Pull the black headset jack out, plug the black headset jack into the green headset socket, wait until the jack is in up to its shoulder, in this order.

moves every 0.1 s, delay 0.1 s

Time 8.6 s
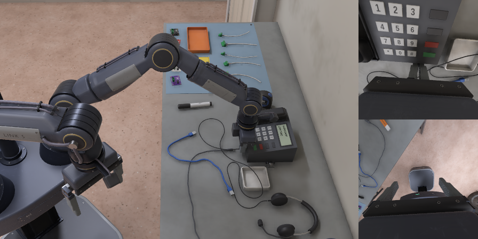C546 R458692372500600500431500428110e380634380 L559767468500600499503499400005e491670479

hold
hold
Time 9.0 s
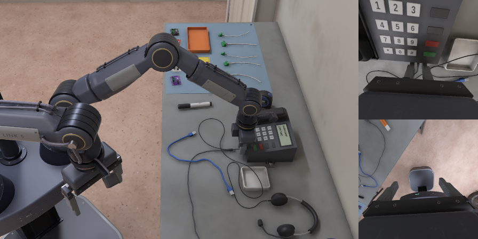C546 R458692372500600500431500427110e379633380 L559767468500600499504499400026e491670479

hold
L499497500
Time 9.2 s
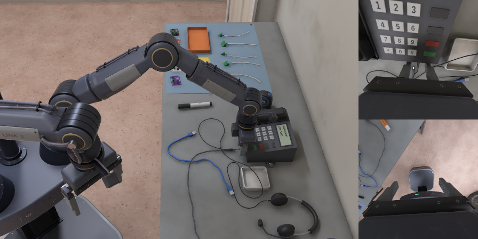C546 R458692372500600500431500427110e379633380 L559767468500600499504499400036e491670479

L499489500
L498479500
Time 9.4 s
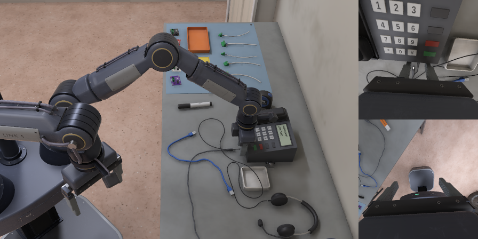C546 R458692372500600500431500427110e379633380 L559767468500600499504499400036e491670479

L495468500
L493461500
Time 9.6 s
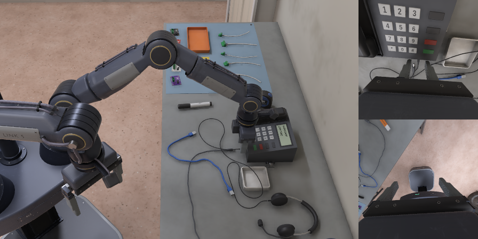C546 R458692372500600500431500427110e379634380 L558762468500600499504499400036e490668479

L491457500
L490458499
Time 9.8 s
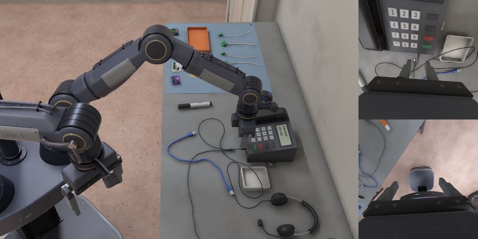C546 R458692372500600500431500427110e379634380 L557753468500600499504499400036e487663480

L491466500
L494477500
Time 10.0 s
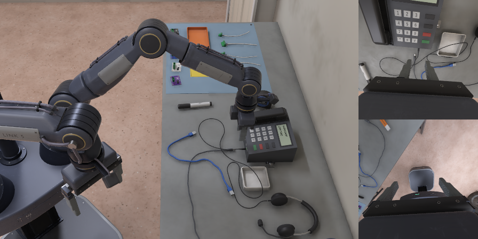C546 R458692372500600500431500427110e379634380 L555745468500600499504499400036e483658480

L496488500
hold
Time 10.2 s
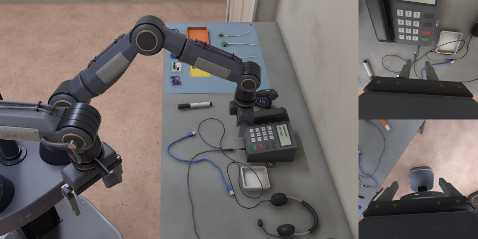C546 R458692372500600500431500427110e379634380 L554741468500600499504499400036e481656480

hold
hold
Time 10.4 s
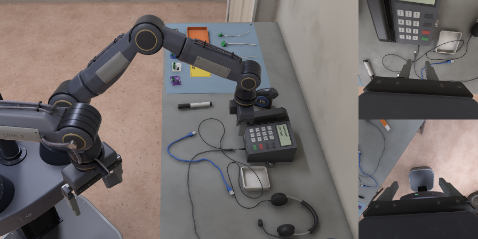C546 R458692372500600500431500427110e379634380 L554741468500600499504499400036e481656480

hold
hold
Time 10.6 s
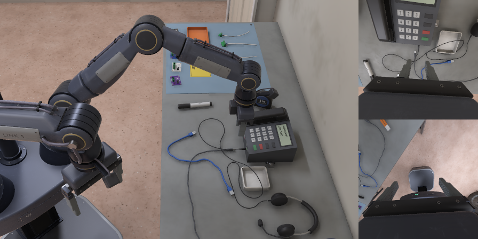C546 R458692372500600500431500427110e379634380 L554741468500600499504499400036e481656480

hold
hold
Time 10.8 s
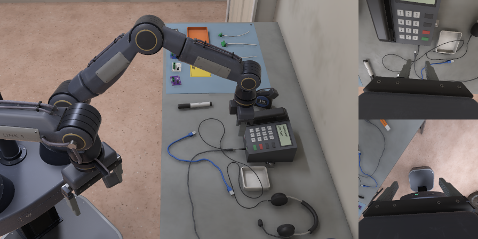C546 R458692372500600500431500427110e379634380 L554741468500600499504499400036e481656480

hold
hold
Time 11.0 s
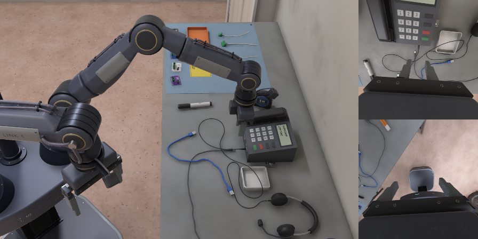C546 R458692372500600500431500427110e379634380 L554741468500600499504499400036e481656480

hold
hold
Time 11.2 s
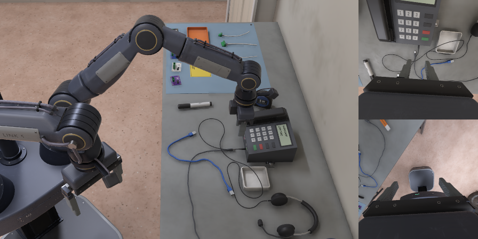C546 R458692372500600500431500427110e379634380 L554741468500600499504499400036e481656480

hold
hold
